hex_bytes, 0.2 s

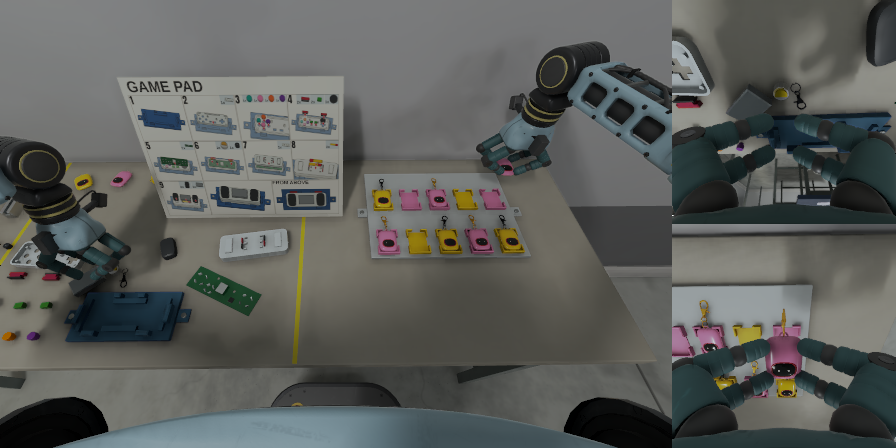R 360 456 444, 0 100 0, 100 0 1, 22, tips 18 -19 107, 19 19 107, -19 18 107, -19 -18 107. L -440 494 220, -2 94 -34, 100 0 -5, 17, tips 19 17 109, 19 -17 109, -19 -16 110, -19 17 109. Base. Head 0 56. Camera 1317, 0 83 56, 100 0 0

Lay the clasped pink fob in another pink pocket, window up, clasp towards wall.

7F5808855800800800EEF800800800800800800800800800800800800800800800800800800D7B800800800800800800800800800800800800800800800800800
